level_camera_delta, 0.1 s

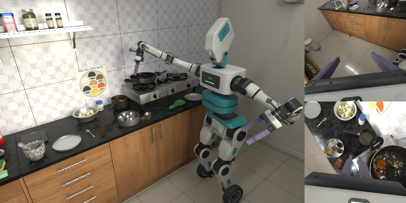R -183 478 1767, -30 95 1, 10 3 99, 23. L 462 618 910, -72 68 13, 24 8 97, 128. Base. Camera 849, -2 40 92, 100 6 0

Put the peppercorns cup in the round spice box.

R500500501500500500500 L499500501 B500500461
